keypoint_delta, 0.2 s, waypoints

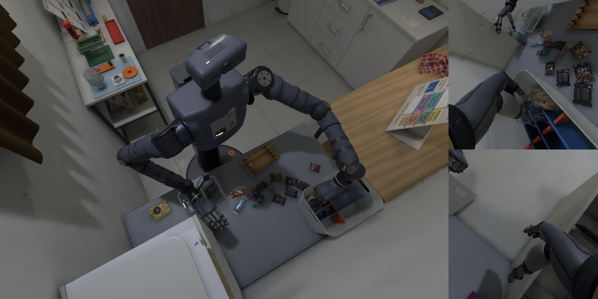R -55 1114 141, 51 62 -60, 48 -78 -40, 96, tips 15 -12 123, 21 106 124, 4 106 125, -13 107 122, -28 104 102. L 412 1093 241, 8 97 -23, 96 -1 29, 0, tips 16 -37 123, 17 -53 124, 7 -45 63, -10 -43 56, -22 -42 51. Base. Camera 1274, -3 91 41, 100 3 0

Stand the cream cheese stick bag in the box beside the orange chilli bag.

R500500500t500500500i500500500r500500500 L499522503502501508494501505t500489496i501510496r500500500l501500501 B500500500
